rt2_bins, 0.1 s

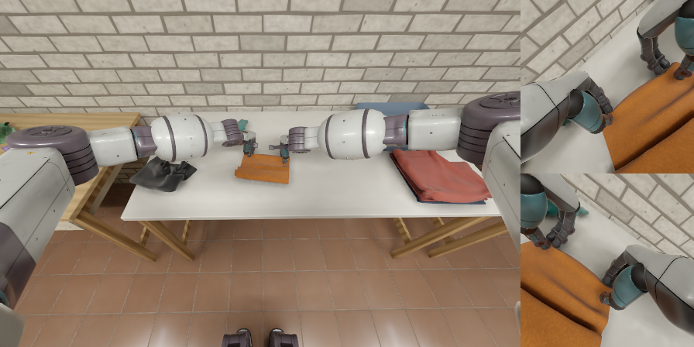R 781 -117 822, 3 1 -100, 100 0 3, 20, tips 21 38 153, 30 79 154, 6 79 154. L 811 53 820, 3 -2 -100, -96 29 -4, 3, tips 22 -50 151, 30 -72 153, 6 -74 153. Base. Head 0 52. Camera 161 0 1484, 62 0 -79, 0 -100 0

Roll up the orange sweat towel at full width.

0 128 128 128 128 128 128 207 128 131 128 128 128 128 128 128 128 128 128 128 128 128 128 239 128 128 128 128 128 128 128 128 128 128 128 128 128 128
